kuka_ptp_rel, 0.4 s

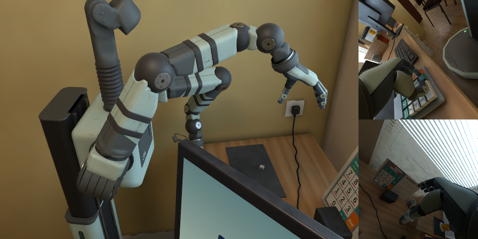R joints 155 -15 33 60 39 -53 -4, 562 15 564, 0 0 -100, 100 0 0, 81, tips 13 -10 103, 18 89 104, 3 90 105, -11 90 102. L joints 91 28 -32 117 -68 4 -124, 238 288 27, 1 0 -100, -29 96 0, 9, tips 14 -24 91, 15 -52 91, 5 -38 52, -9 -36 47. Torso joints 739. Base. Camera 402 -822 1065, -16 81 -56, 99 16 -6

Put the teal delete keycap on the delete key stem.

L: PTP_REL {A1 0.81, A2 -0.10, A3 -0.73, A4 0.80, A5 -0.19, A6 -0.35, A7 -0.30}
L: GRIP(3.4)
L: SET_thumb({thumb_x -0.1, thumb_y -4.9, thumb_z 0.0})
L: SET_index({index_x 0.2, index_y 4.6, index_z 0.2})
L: SET_middle({middle_x 0.0, middle_y 1.6, middle_z 9.6})
L: SET_ring({ring_x 0.5, ring_y 1.6, ring_z 8.7})
